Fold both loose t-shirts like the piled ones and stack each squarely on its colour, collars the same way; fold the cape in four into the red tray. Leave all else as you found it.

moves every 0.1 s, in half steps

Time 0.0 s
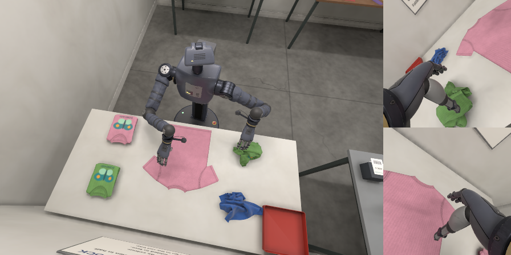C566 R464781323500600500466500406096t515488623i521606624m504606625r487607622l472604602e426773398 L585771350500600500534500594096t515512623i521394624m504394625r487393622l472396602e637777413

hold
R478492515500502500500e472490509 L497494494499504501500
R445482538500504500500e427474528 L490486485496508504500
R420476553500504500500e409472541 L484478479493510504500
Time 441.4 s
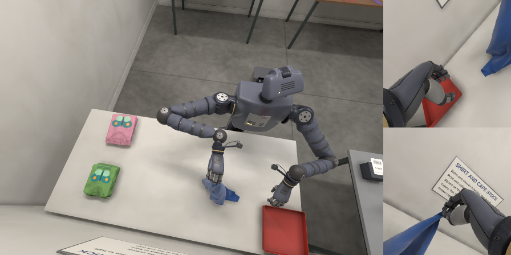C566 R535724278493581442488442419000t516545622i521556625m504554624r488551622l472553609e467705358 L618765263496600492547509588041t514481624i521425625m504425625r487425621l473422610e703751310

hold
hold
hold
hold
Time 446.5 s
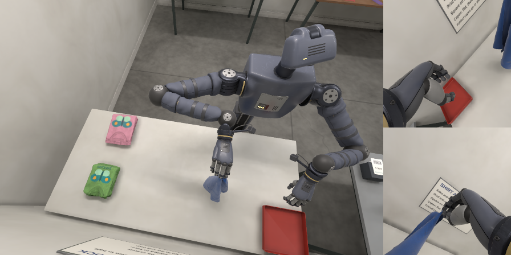C566 R535677278493581442488442419000t516545622i521556625m504554624r488551622l472553609e467658358 L618718263496600492547509588041t514481624i521425625m504425625r487425621l473422610e703703310

R508494497501484501500 L513514498506498511500
R508494497501482501500 L516520498506496514500
R510492498500482500500 L517518499506496514500t501501500
R510494498500482500500 L517518499507496513500
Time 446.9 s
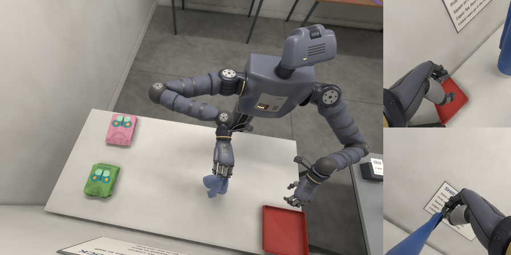C566 R537676277500582442499442418000t516545622i521556625m504554624r488551622l472553609e466659362 L620722263487599497544509589041t515481624i521425625m504425625r487425621l473422610e708704315

R510494498500482500500 L516518498506496514500
R510496498500482500500 L513520498506496514500
R510494498500482500500 L513518498506498514500
R511494497500480500500 L514518500507498513500
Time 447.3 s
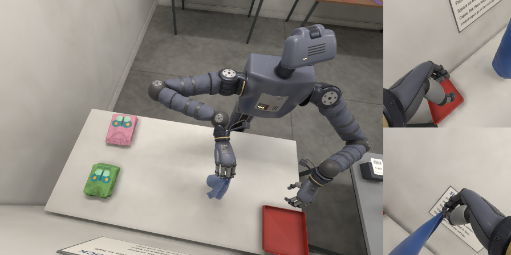C566 R540675276507582443510443419000t516545622i521556625m504554624r488551622l472553609e465660366 L623726263477597501541509591041t515482624i521425625m504425625r487425621l473422610e713705321

R511492497499480499500 L514520500506496511500i500499500m500499500r500499500
R510494498500482500500 L514520500505496513500
R510494498500482500500 L513518498506496514500
R510494498500482500500 L511518500507496513500
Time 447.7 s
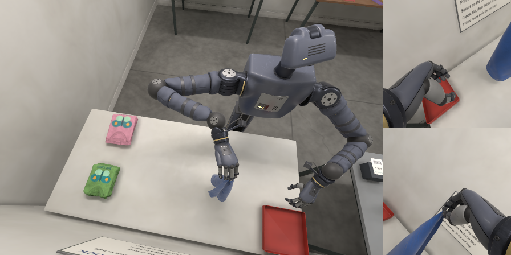C566 R543673276515582445521442421000t515545622i521556625m504554624r488551622l472553609e464660368 L626730263467594505538508592042t515482624i521424625m504424625r487424621l473422610e716705326

R510494498500482500500 L511520500507496513500
R511496500500482500500 L510520501506496514500
R510494498500482500500 L510520498506496514500l500499500
R510494498500482500500 L510520498506498514500
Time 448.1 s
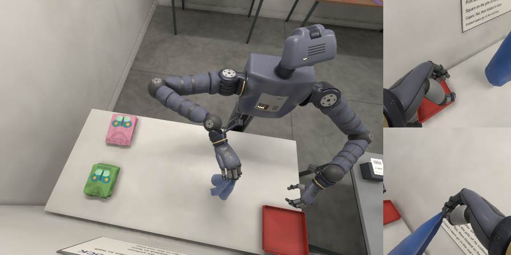C566 R545672276522582447532443425000t515545622i521556625m504554624r488551622l472553609e464660369 L628734263458590508535507594042t515482624i521424625m504424625r487424621l473422610e719706331

R510494498500482500500 L507520501506498514500
R511496500500482500500 L507520501507496513500
R511494500500482500500e499492501 L507520501507496513500
R511494500500482500500e503486497 L504520501505496513500
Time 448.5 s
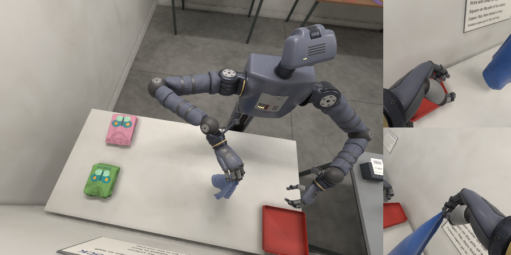C566 R548671275529582451542443430000t515545622i521556625m504554624r488551622l472553609e464659369 L629738263449585512532506595042t515482624i521424625m504424625r487424621l473421610e721706334

R510494498500482500500e503492494 L504518501505496513500t500501500
R511494500500480500500 L503518503505496513500
R511494500500480500500 L503520503505496513500
R510494501500480500500 L501522501505496513500
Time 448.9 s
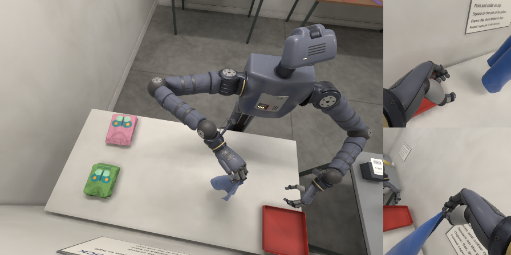C566 R550670275536582455552443436000t515545622i521556625m504554624r488551622l472553609e464658368 L629742263441580513529505596043t515482624i521424625m504424625r487424621l473421610e721707337

R511496502500480500500 L503520503503496514500m500499500r500499500
R513496504500482500500 L503520503503496514500
R513494504500482500500 L503520503505494513500
R513494504500480500500 L501520501505494513500
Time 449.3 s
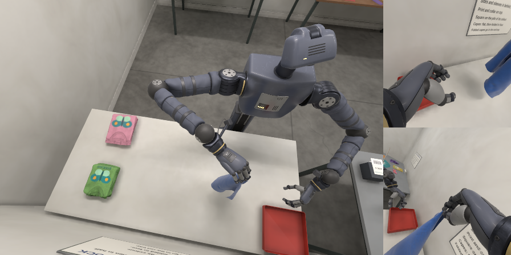C566 R553669276542582461560443444000t515545622i521556625m504554624r488551622l472553609e465658365 L629747264433573513525505597043t515482624i521424625m504423625r487423621l473421610e722709340

R513496507500480500500 L501520501503496514500i500499500l500499500
R513496507500480500500 L503522503503496514500
R514494508500480500500 L503520503503496511500
R516494509500480500500 L502520504503496511500
